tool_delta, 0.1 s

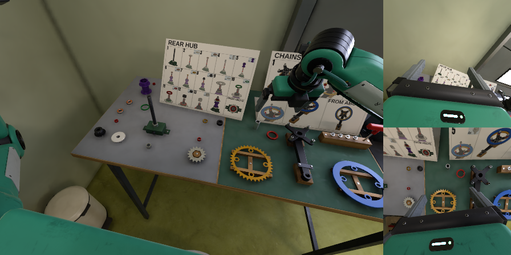R 266 341 402, 2 94 33, 100 -1 -3, 110. L -290 28 424, 35 7 94, 91 -26 -32, 110. Base. Camera 558, 0 73 68, 100 0 0

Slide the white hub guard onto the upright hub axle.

R499501500 L500500500500500500500 B500500501
